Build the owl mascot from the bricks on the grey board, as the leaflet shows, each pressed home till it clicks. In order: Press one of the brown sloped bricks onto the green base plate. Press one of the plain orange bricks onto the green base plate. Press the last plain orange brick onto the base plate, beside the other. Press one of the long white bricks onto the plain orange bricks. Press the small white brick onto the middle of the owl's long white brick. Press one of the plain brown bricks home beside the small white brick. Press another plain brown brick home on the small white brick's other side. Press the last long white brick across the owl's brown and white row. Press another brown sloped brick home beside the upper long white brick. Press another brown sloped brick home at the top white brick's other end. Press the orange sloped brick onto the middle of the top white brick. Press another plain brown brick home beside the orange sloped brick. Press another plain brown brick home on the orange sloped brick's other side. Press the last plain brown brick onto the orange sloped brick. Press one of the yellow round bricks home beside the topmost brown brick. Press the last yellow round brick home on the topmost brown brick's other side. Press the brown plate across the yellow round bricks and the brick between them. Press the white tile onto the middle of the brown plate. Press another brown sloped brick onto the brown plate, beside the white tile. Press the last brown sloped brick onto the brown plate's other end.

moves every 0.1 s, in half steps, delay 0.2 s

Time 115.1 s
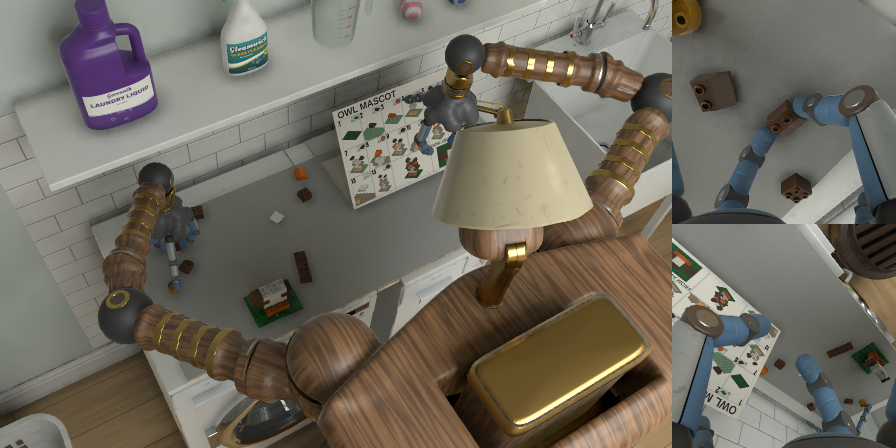C556 R572822529500600500413500451043t500468679i646500658m500532679r354500658e674761510 L404909510500600500402500479030t500525679i646500658m500475679r354500658e407815409

Lt500488493i497500503m500520488r506500505
Lt500480487i493500506m500531479r508500506
L501496497t500477485i491500508m500533478r508500506
L501472497t500477486i492500507m500532479r508500506e494480502
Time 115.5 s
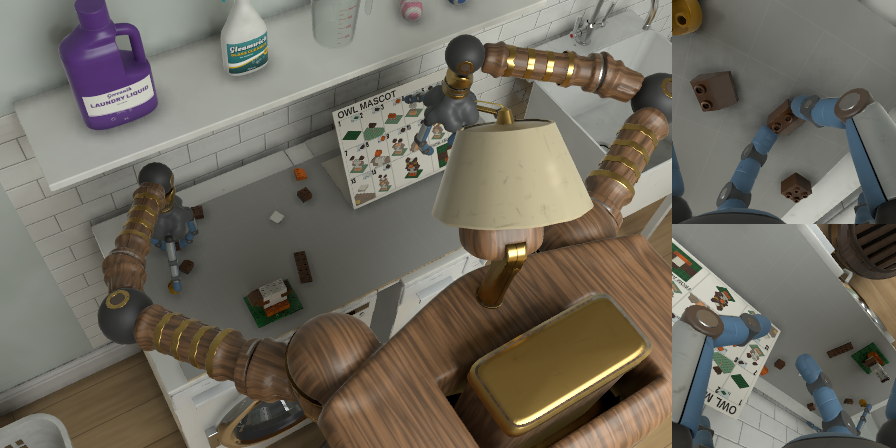C556 R572822529500600500413500451043t500468679i646500658m500532679r354500658e674761511 L404909510500600500402500479026t500523679i644500659m500478678r357500660e407815409

L507450496500502500500i491500506r508500506e489468493
L542448480500520500500i493500505r508500505e484468482
L580460461500538500500i494500504r508500505
L602468451500548500500i492500505r508500505
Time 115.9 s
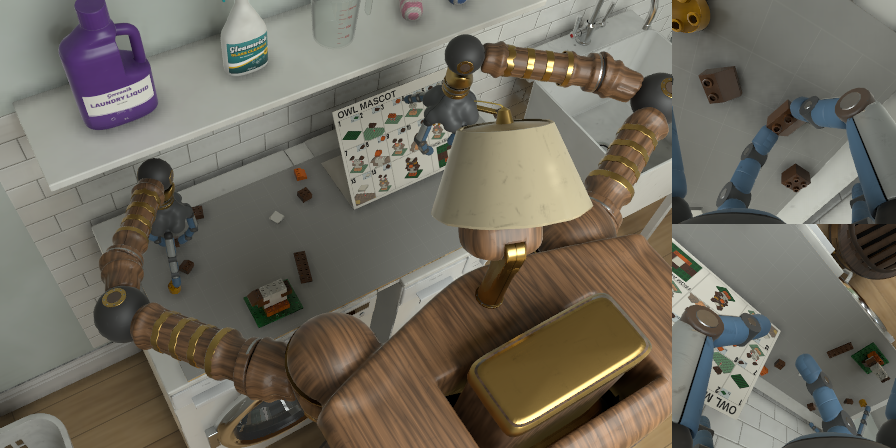C556 R572822530500600500413500451043t500468679i646500658m500532679r354500658e674761510 L405902510500600500402500482025t500522678i633500668m500478678r367500667e404810406

L609472447500552500500i494500504r508500505
L612476445499552498500i495500503r508500504e490484482
L613478447497552497500i497500501r509500504e493480492
L614474451497552499500e496482501
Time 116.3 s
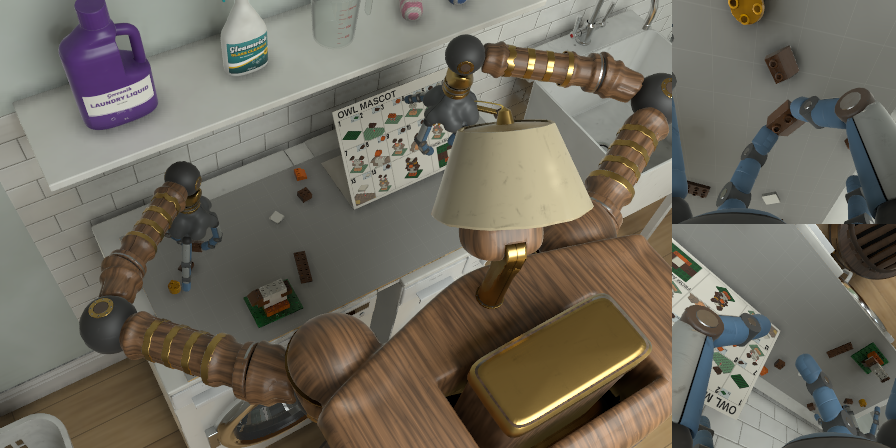C556 R572822529500600500413500451043t500468679i646500658m500532679r354500658e674761510 L427894499499600501402499518025t500522678i626500673m500478678r376500673e400806399

L615470453497554499500i498500501r504500502e499482509
L613466452497554499500i496500502e501478516
L613464452497554497500e506480525
L613470452497554497500e508484529
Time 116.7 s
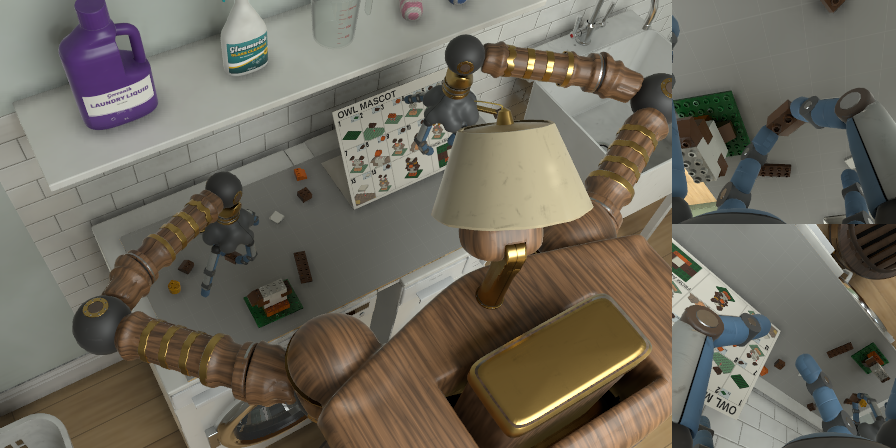C556 R572822529500600500413500451043t500468679i646500658m500532679r354500658e674761511 L451888488499600501416499555025t500522678i623500674m500478678r384500676e400802400

L610482450499552498500i497500501e512486536
L593508456499544498500
L568528464497534499500
L537538479497518499500i498500501
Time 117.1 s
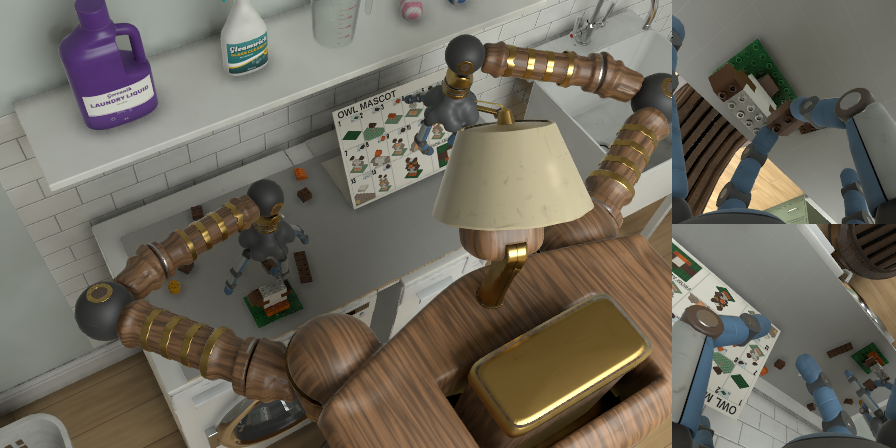C556 R572822529500600500413500451043t500468679i646500658m500532679r354500658e674761511 L475883478499600501444499583025t500522678i618500676m500478678r384500676e402799406

L514538491499506498500
L501524497
hold
hold
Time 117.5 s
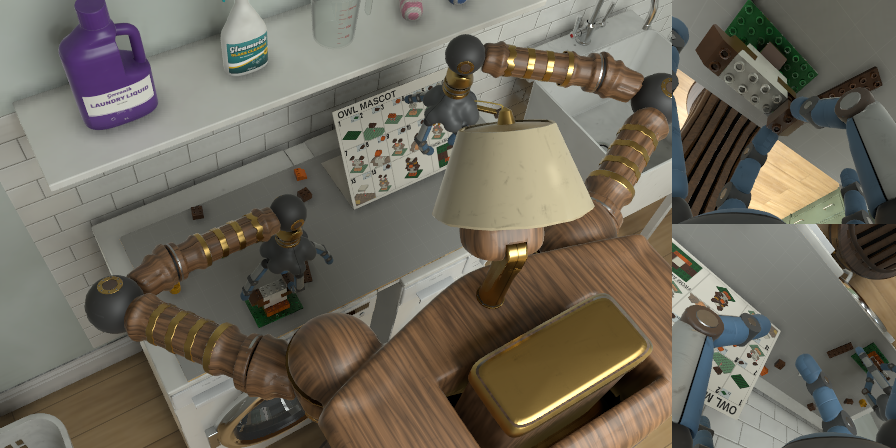C556 R572822530500600500413500451043t500468679i646500658m500532679r354500658e674761511 L482890474500600500454500589025t500522678i616500677m500478678r384500676e404804408

L501506497502498499500
L501514497
L499512498500498500500
L499508498
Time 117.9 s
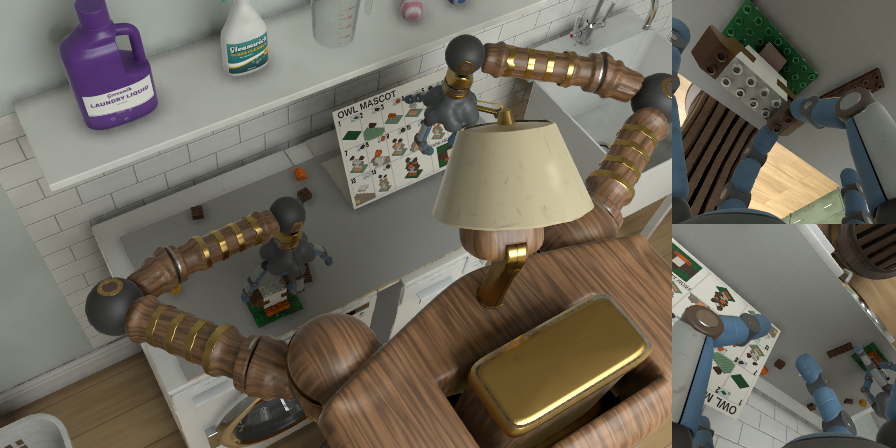C556 R572822529500600500413500451043t500468679i646500658m500532679r354500658e674761511 L482891474500600500453500588025t500522678i615500677m500478678r384500676e404805408

L499508498
L499512498
L499516498
L499518498
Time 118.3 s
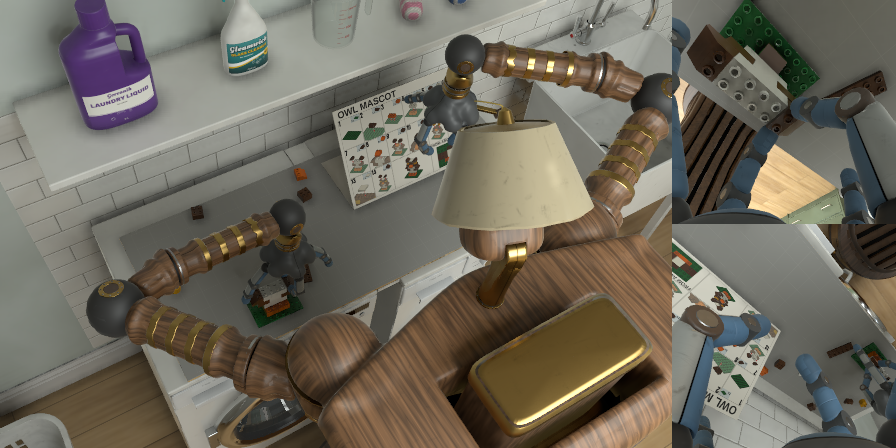C556 R572822529500600500413500451043t500468679i646500658m500532679r354500658e674761511 L482893474500600500453500588025t500522678i615500677m500478678r384500676e404806408

hold
hold
L499508498t500484491m500526485
L499502498t500494497m500509496
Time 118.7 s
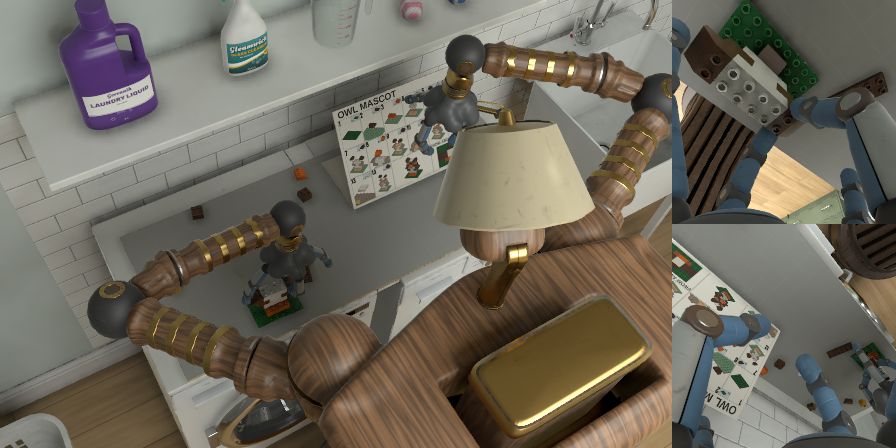C556 R572822529500600500413500451043t500468679i646500658m500532679r354500658e674761511 L482894475500600500453500588025t500522677i615500677m500478678r384500676e404806408

L499502496t500501500m500500501
L499502496t500501500m500499500
L499498498t500502500m500499500
R498500494 L499492498t500502499m500498499
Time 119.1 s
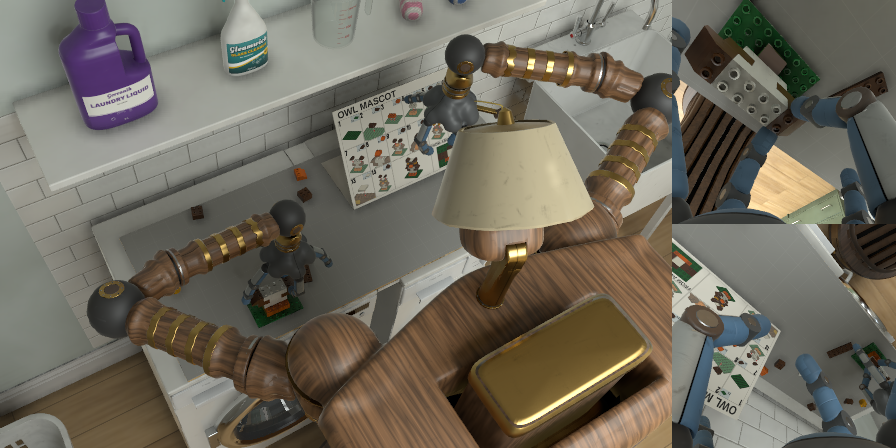C556 R572822530500600500413500451043t500468679i646500658m500532679r354500658e674761511 L482893474500600500453500588029t500524678i615500677m500476679r384500676e404806408

R485500480500494500500 L499468496t500506500i506500497m500494499r495500498
R470500461500488500500 L493442492500498500500t500506500i517500491m500493499r483500491
R453500442500478500500e460494524 L466428475500492500500t500505501i517500491m500494500r480500488e477450461
R442500429500468500500e447492530 L434428455500484500500i516500490m500497501r481500488e464446424
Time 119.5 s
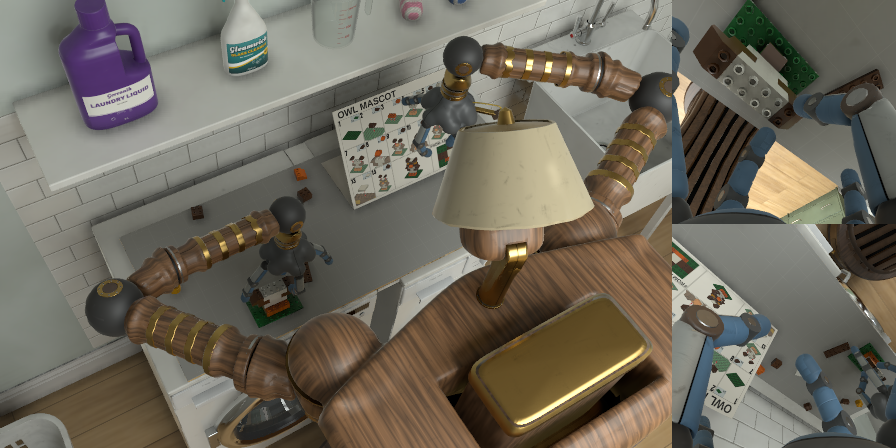C556 R569822526500600500415500447043t500468679i646500658m500532679r354500658e671761512 L481886474500600500452500588039t500529678i621500675m500471678r379500674e403802407

R442500429500468500500e443494532 L409442438500480500500i513500490r486500490e459456391
R450500439500476500500e448496528 L399460431500476500500i511500491r490500493e464468373
R466502455500484500500e460496520 L394474428499474498500i509500492r494500495e476474365
R480502471500490500500 L393480426497472499500i506500495
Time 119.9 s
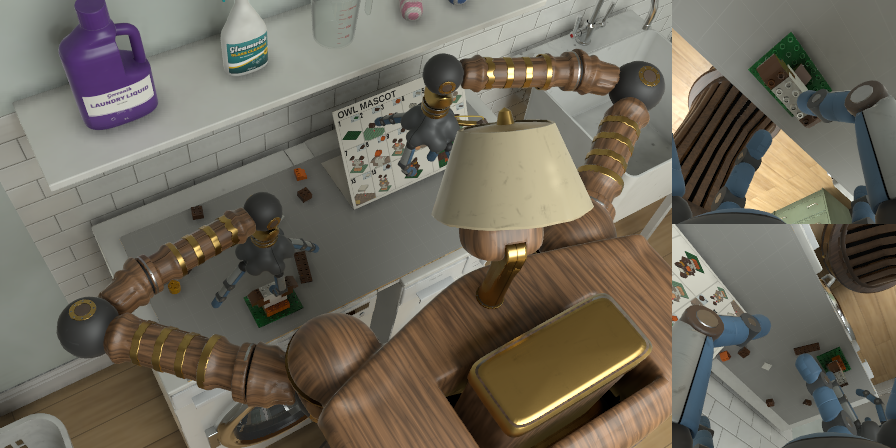C556 R557821512500600500428500430043t500468679i646500658m500532679r354500658e660759519 L463873463500600501440499580044t500531678i640500663m500468679r358500661e395793385

R490502484 L395484426498468501500r498500498
L394488428498468501500
L394490428498468501500e509482377
L394492428498466501500e514478386
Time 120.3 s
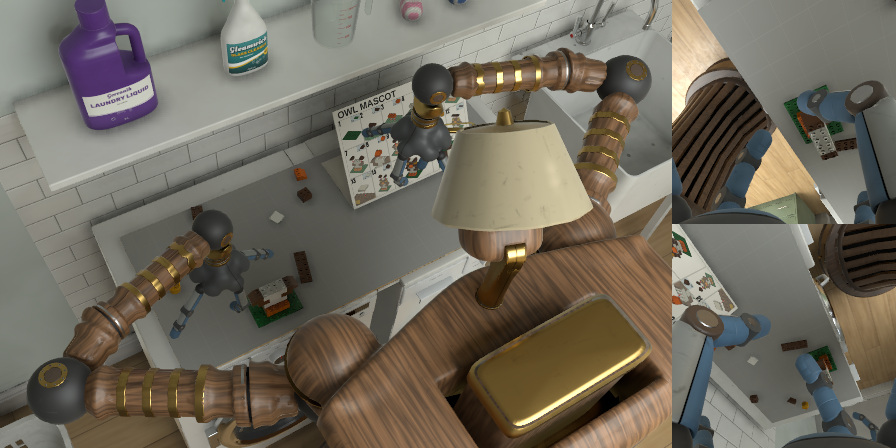C556 R553822508501600500432501427043t500468679i646500658m500532679r354500658e656759520 L440869447501600501423500564044t500532678i646500657m500468679r354500658e392789354

L393494426499464503500e521482394
L393496426499464503500e526492401
R502498499 L394494428499466503500e527484411
L396500427498466501500e528492421
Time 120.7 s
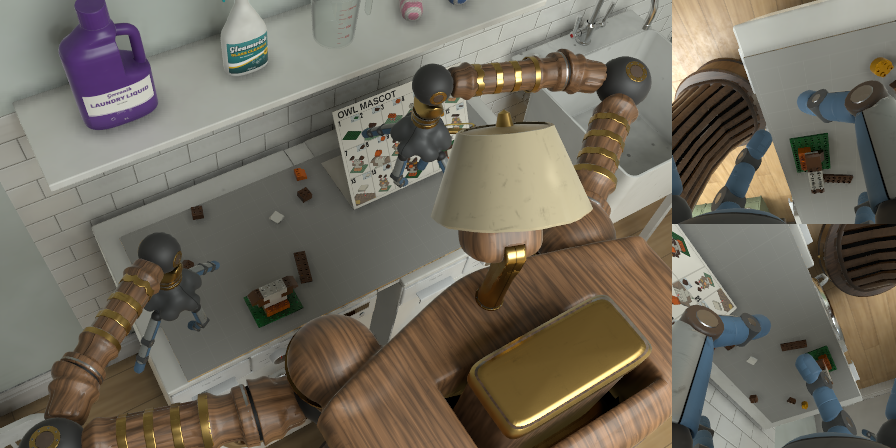C556 R553821508500600500432500427043t500468679i646500658m500532679r354500658e656759520 L416867432500600501409500542044t500532678i646500657m500468679r354500657e397786329

L394498428498466501500e528492432
L394498428500468500500e527492442
L394500428501470502500e526494447
L393500426499470503500e523494456
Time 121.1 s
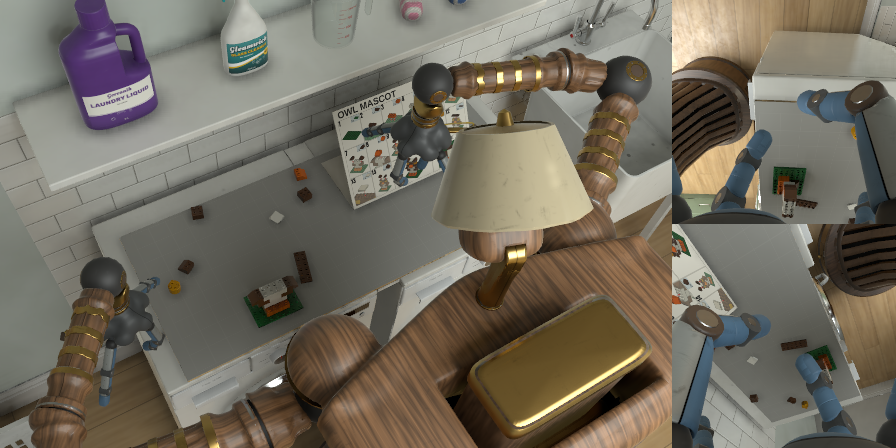C556 R553822508500600500432500427043t500468679i646500658m500532679r354500658e656759520 L392867416501600500402501518044t500532678i646500657m500468679r354500657e403785313

L393502426499472503500e518498466
L396504429499474503500e513500477
L404508435499478503500e509502484
L418510443499484503500
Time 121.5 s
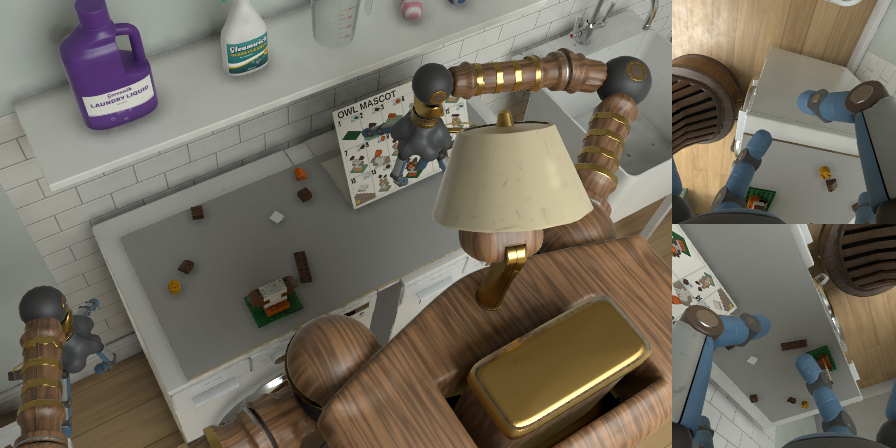C556 R553822508500600500432500427043t500468679i646500658m500532679r354500658e656759520 L368867400501600500400501496044t500532678i646500657m500468679r354500657e408785305

L439518457499490503500
L459520474499492503500
L481514487
hold
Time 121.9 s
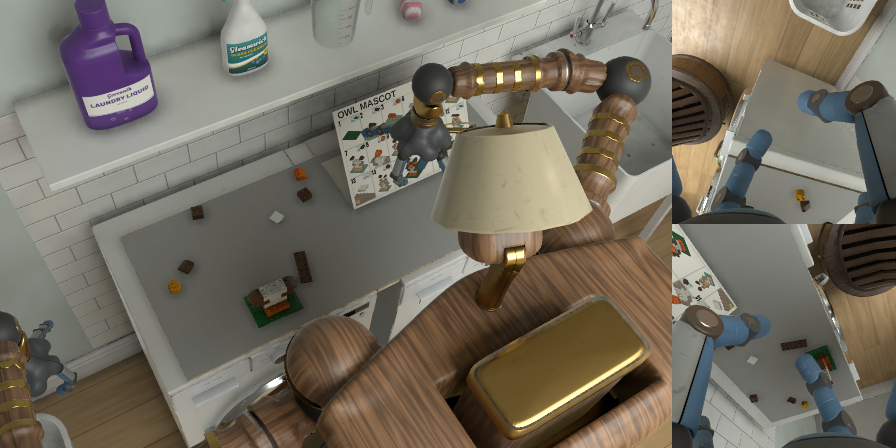C556 R553821508500600500432500427043t500468679i646500658m500532679r354500658e656759520 L353871391501600500401501486044t500532678i646500657m500468679r354500657e409788304

hold
hold
hold
hold
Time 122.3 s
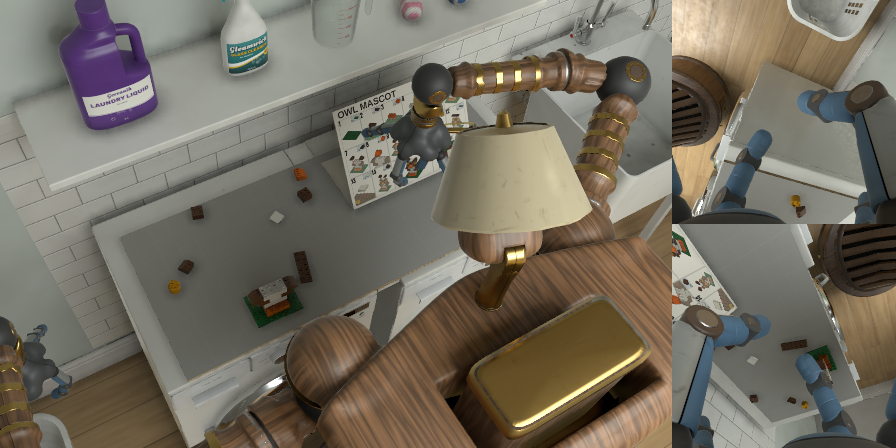C556 R553822508500600500432500427043t500468679i646500658m500532679r354500658e656759520 L353871390500600500401500486044t500532678i646500657m500468679r354500657e409788304

hold
L504498501
hold
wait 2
R504506499 L502506499
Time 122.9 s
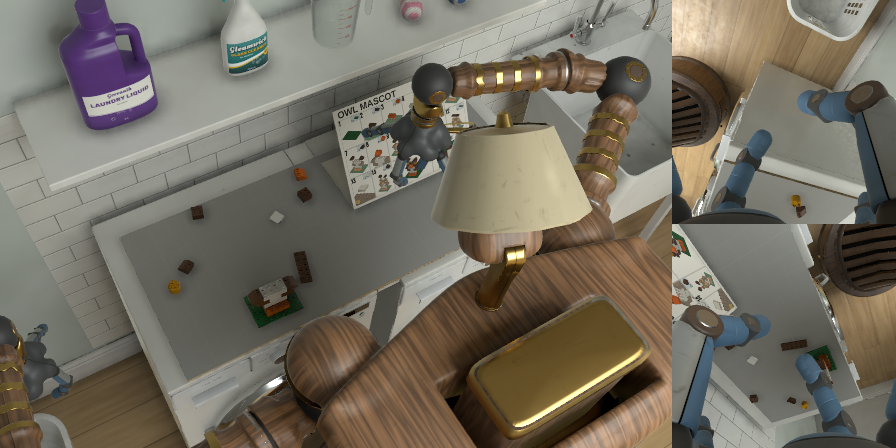C556 R553822508501600500432500427043t500468679i646500658m500532679r354500658e656759520 L353871391500600500401500486044t500532678i646500657m500468679r354500657e409788304

R504518499e500514500 L502518499e500512500
R502536499e500532500 L504534499e500530500
R502548499e500546500 L504546499e500546500
R502552499e501550502 L502550499e500550500
R504550499e501548502 L502548499e500546500
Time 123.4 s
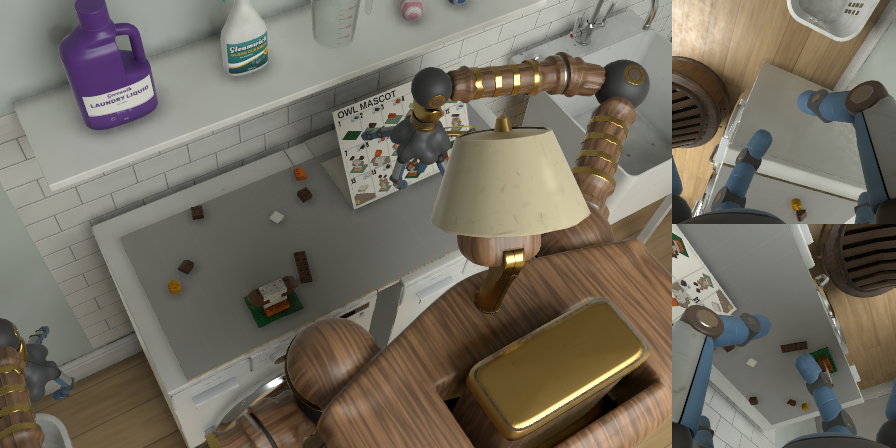C556 R553827508500600500432500427043t500468679i646500658m500532679r354500658e656765520 L353877391500600500401500486044t500532678i646500657m500468679r354500657e409794304

R504542499e500540500 L502542499e500540500
R504528499e501528497 L502528499e500528500
hold
hold
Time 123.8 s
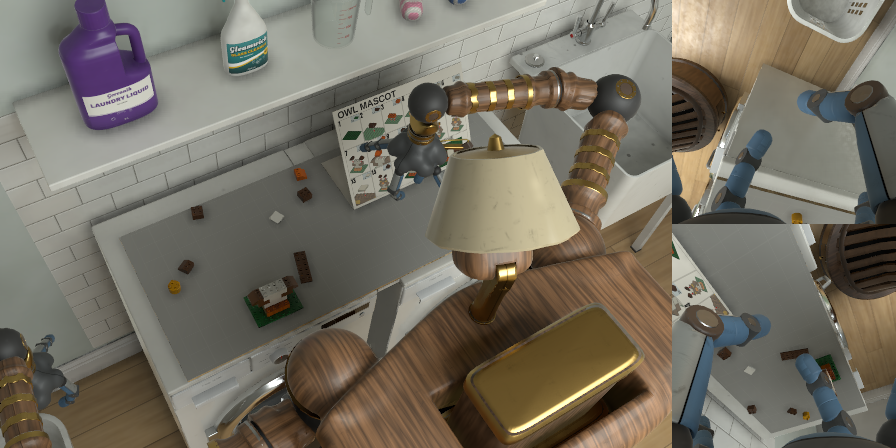C556 R553837508501600500432500427043t500468679i646500658m500532679r354500658e656774520 L353887391500600500401500486044t500532678i646500657m500468679r354500657e408803304

hold
hold
hold
R483524506500498500500
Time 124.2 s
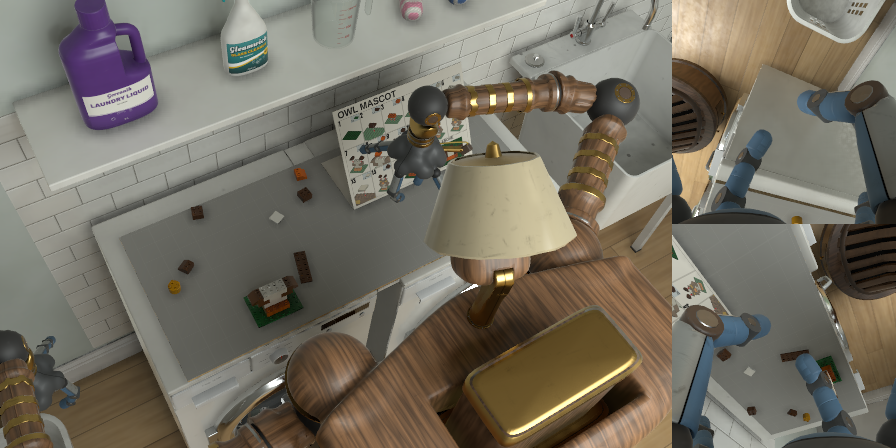C556 R553837508500600500432500427043t500468679i646500658m500532679r354500658e656774520 L353887391500600500401500486044t500532678i646500657m500468679r354500657e408803304

R464546512500496500500
R442568522500492500500
R429584526501490502500e429544534
R422592524501490502500e420548533
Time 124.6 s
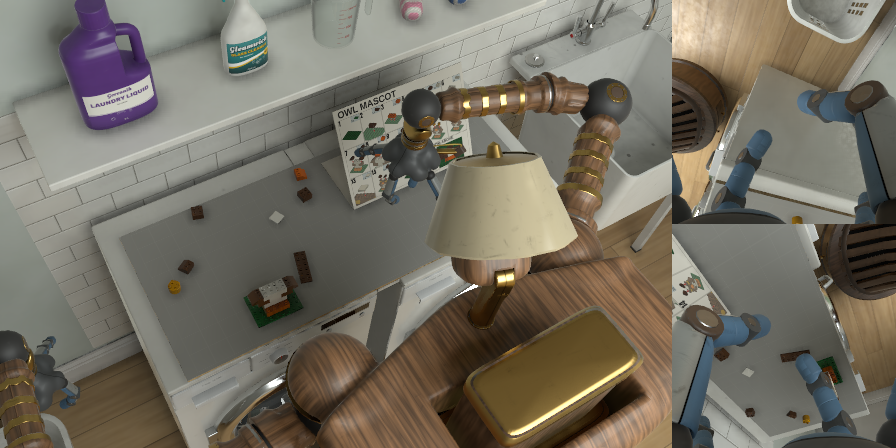C556 R548844510501600500433500426043t500468679i646500658m500532679r354500658e648780525 L353887391500600500401500486044t500532678i646500657m500468679r354500657e408803304

R419592523501490502500e419550529 L504500499
R418590521501490504500e419550523
R416588520503490503500
R417588522503488503500
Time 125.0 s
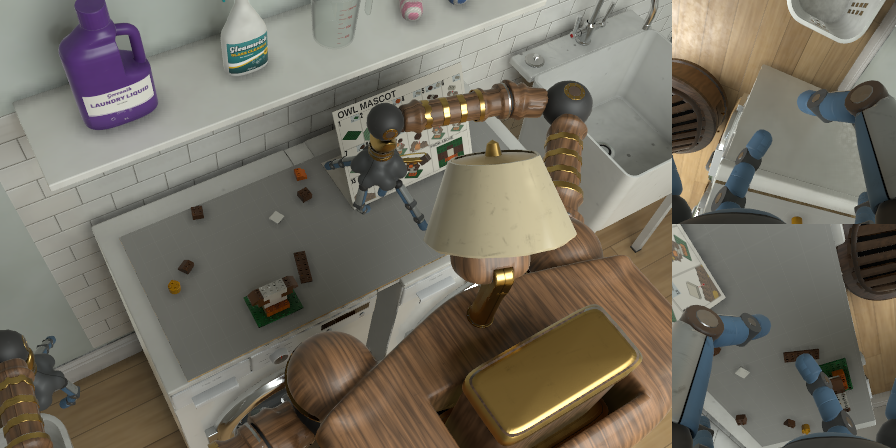C556 R530863516501600499439499420043t500468679i646500658m500532679r354500658e630791532 L353887391500600500401500486044t500532678i646500657m500468679r354500657e408803304

R414586527503488503500
R410578534503486501500e411544505
R404568541503484501500e407534500
R402558548501484504500e405536494
